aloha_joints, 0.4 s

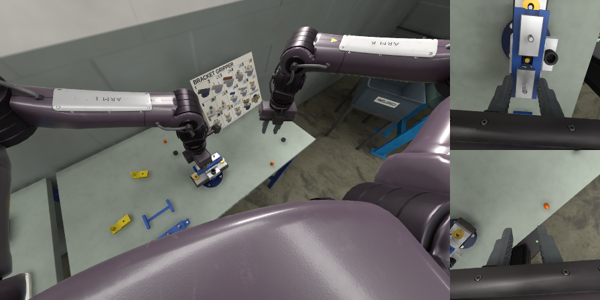R joints 123 61 -123 113 -80 12 -22, 433 -300 231, -1 0 -100, -34 -94 0, 33. L joints 103 9 -111 102 -69 9 -68, 406 -13 158, 0 1 -100, -94 -34 0, 33. Torso joints 800. Base. Camera 123 -23 678, 52 -16 -84, -30 -96 0
[1.799, 0.161, -1.940, 1.777, -1.205, 0.154, -1.195, 0.30, 2.142, 1.070, -2.151, 1.979, -1.404, 0.217, -0.378, 0.30, 0.800, 0.000, 0.000, 0.000]

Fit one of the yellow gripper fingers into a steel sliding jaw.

[1.860, 0.193, -1.902, 1.807, -1.243, 0.213, -1.148, 0.30, 2.142, 1.069, -2.151, 1.980, -1.403, 0.216, -0.377, 0.30, 0.801, 0.000, 0.000, 0.000]
